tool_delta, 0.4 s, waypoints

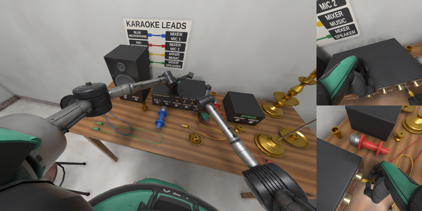R 250 563 436, -34 82 46, 88 45 -15, 1, tips 18 34 107, 20 55 109, 6 45 62, -10 43 56, -22 42 51. L 145 473 536, 38 92 -3, -7 0 -100, 14, tips 18 -26 106, 18 -67 107, 6 -43 74, -10 -40 66, -22 -39 59. Base. Head 14 45. Camera 593, -1 74 67, 100 1 0

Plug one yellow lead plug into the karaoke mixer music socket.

R506500501500500500499t501512493i501489493r499500501l501499500 L496500508500500500501t500500501i499499501m500500501r500500501l500500500 B500500500
